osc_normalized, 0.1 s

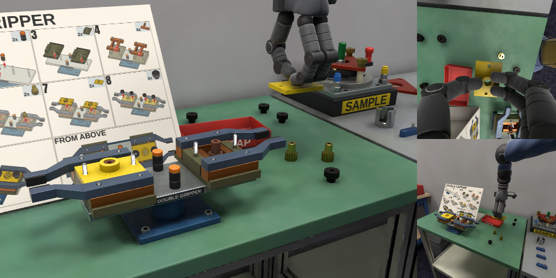R 655 -193 141, -4 1 -100, -95 30 4, 13, tips 0 -18 159, 15 16 160, -15 19 161. Camera 179 495 362, 66 -65 -38, -70 -71 0

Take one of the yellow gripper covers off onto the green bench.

[0.020, -0.135, -0.087, 0.001, 0.005, 0.001, 1.00, 0.000, 0.000, 0.000, 0.000, 0.000, 0.000, 0.000, 0.000, 0.000]
